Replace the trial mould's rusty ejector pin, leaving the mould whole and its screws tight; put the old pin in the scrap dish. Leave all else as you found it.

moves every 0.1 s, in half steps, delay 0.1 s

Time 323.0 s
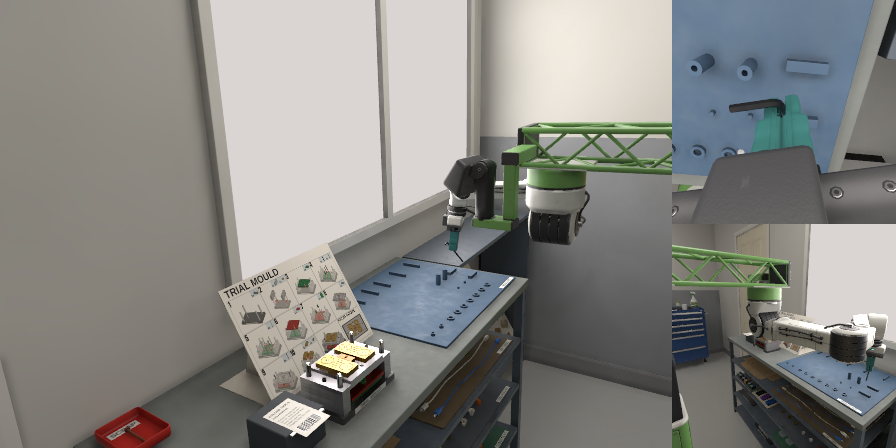C515 R597649698494600501537501593005e680591663

R522524509476514453500
R520528508474514454500e403478530
R520530508474514454500e395468525
R522528509476514455500e387472521
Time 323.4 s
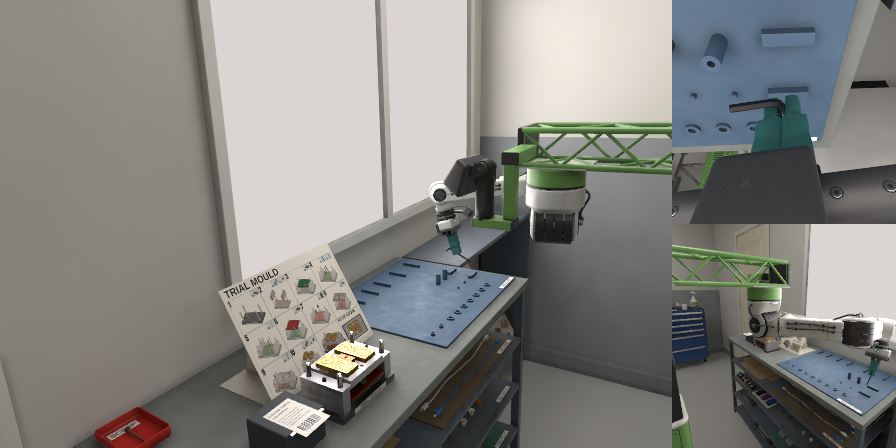C515 R602654700527595482548503588005e661587670

R519528509477514457500e386490514
R517526508479514458500e387506506
R511526505485510469500e410516503
R506528503491504483500
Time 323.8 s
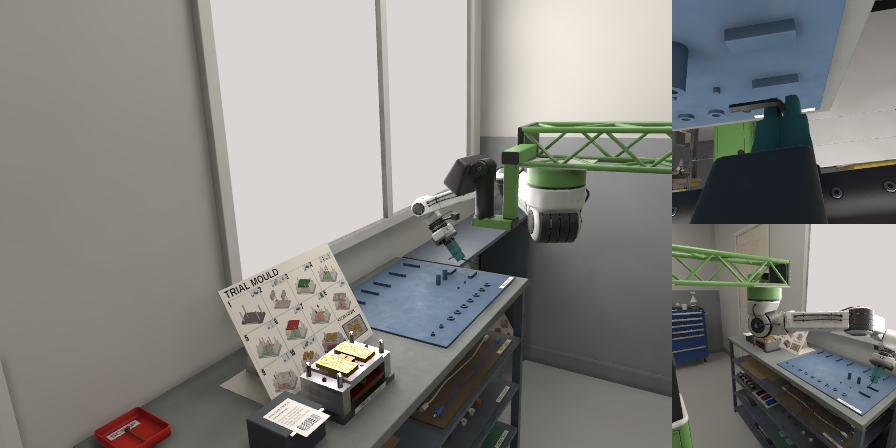C515 R606660702552577462557501582005e637584673

R503534503497502492500
R501536501
R500524500
hold
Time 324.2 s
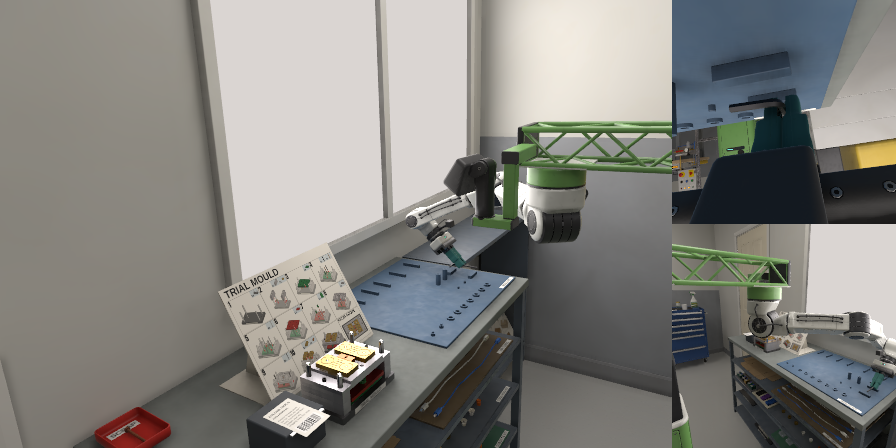C515 R607667703558570458560499580005e629590673

hold
hold
R500500500
R500504500
R500506500
